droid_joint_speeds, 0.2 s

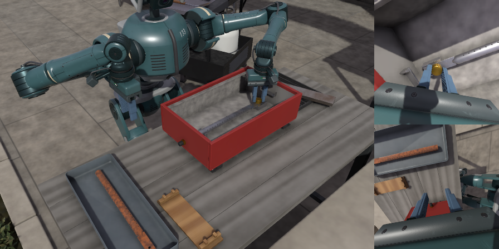R joints 123 71 -92 117 -66 111 -40, 343 -315 223, 1 1 -100, -100 1 -1, 42. L joints 108 52 -105 115 -80 86 -155, 408 211 83, 0 0 -100, -58 -81 0, 24. Torso joints 277. Base. Camera 1074 -653 799, -62 47 -62, 62 79 -2

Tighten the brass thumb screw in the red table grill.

[0.00, 0.00, 0.00, 0.00, 0.00, 0.00, 0.00, 0.62, 0.00, 0.00, 0.00, 0.00, 0.00, -0.01, 0.15, 1.00, 0.000, 0.000, 0.000, 0.00]
